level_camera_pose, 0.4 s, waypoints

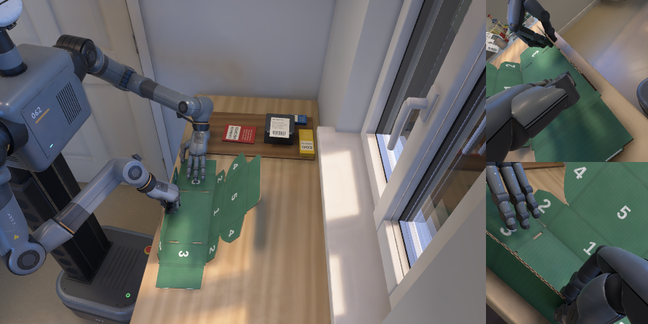R -253 1016 727, -10 99 0, 99 10 5, 0, tips 17 36 124, 24 50 125, 6 50 124, -13 48 120. L -177 1048 954, 0 100 4, 8 -4 100, 40, tips 60 -90 68, 33 -144 95, 6 -150 105, -22 -147 94. Base. Camera 1896, 0 74 67, 100 0 0
R437754432490599500599510505000t500500500i500500500m500500500r500500500 L456762488500600504508496600040t500500500i500500500m500500500r500500500 B500500500

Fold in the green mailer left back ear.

R437756431489599499599511505000t504530487i499485493m500499500r500498499 L462762506499600500470500595042t499500500i500498497m500497496
